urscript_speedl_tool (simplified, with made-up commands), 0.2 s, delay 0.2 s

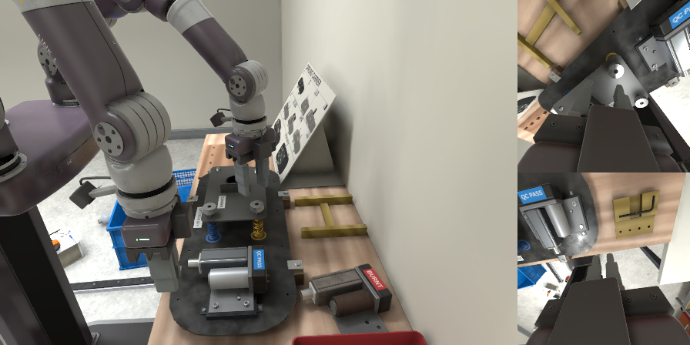R -143 357 357, 0 100 0, 3 0 -100, 13. L -29 386 647, 0 100 0, -76 0 -65, 41. Base. Camera 497, -2 48 88, 100 5 0

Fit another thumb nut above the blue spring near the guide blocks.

right: speedl(in_tool([0.000, 0.000, 0.000, 0.00, 0.00, 0.00]), a=5)
right: rq_move(221)
left: speedl(in_tool([-0.099, -0.081, -0.007, -0.01, -0.01, -0.72]), a=5)
left: rq_move(143)
set_base([0.000, 0.000, 0.00])
